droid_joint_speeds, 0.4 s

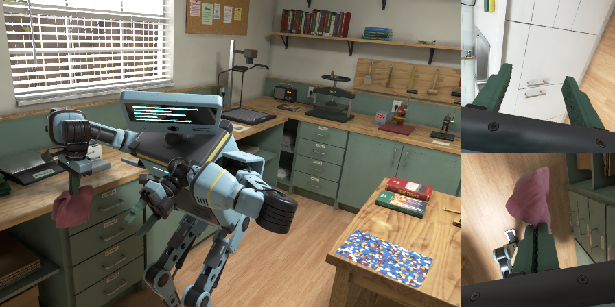R joints 149 26 -90 97 -71 105 -108, 492 -121 193, 3 -14 -99, 0 -99 14, 3. L joints 137 56 -82 139 50 -89 -8, 523 208 203, 86 -1 -51, -51 1 -86, 61. Torso joints 281. Base. Camera 1088 874 735, -79 -52 -34, -57 82 7

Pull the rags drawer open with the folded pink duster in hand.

[0.00, 0.00, 0.00, 0.00, 0.00, 0.00, 0.00, 1.00, 0.00, 0.00, 0.00, 0.00, 0.00, 0.00, 0.00, 0.44, 0.000, 0.000, 0.000, 0.000]
